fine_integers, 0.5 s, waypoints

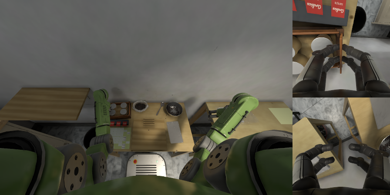R 367 -493 189, 0 0 -100, 43 90 0, 34, tips 18 -25 131, 18 25 131, -18 25 130, -18 -25 130. L 504 354 86, 6 21 -97, -8 97 21, 0, tips 18 7 145, 18 -8 146, -18 -8 146, -18 7 146. Base. Head 0 55. Camera 105 0 855, 57 0 -82, 0 -100 0
36733,-49303,18902,6939,30619,56,3399,1848,-2504,13087,1842,2495,13079,-1842,2495,13039,-1842,-2527,13045,50428,35392,8561,-1142,30541,3283,0,1838,675,14526,1842,-824,14589,-1842,-790,14580,-1842,716,14562,0,0,0,-24,9591

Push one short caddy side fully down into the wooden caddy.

36763,-49336,18925,6957,30598,-8,3415,1847,-2502,13088,1842,2517,13088,-1842,2517,13048,-1842,-2552,13055,50827,35191,8361,-405,30498,3287,0,1838,-2193,12650,1842,3369,11397,-1842,3289,11494,-1842,-3359,11385,35,-57,-2,-26,9590
